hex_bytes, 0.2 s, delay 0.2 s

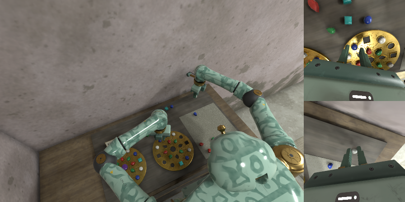R 237 877 687, -1 100 1, 58 0 81, 18. L -11 868 384, 0 100 0, 100 0 -9, 31. Base. Camera 928, -5 80 60, 100 6 0

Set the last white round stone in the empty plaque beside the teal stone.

78459B7D280B8127B1FFF89A7CC7EE8007FC78AB7D800800800
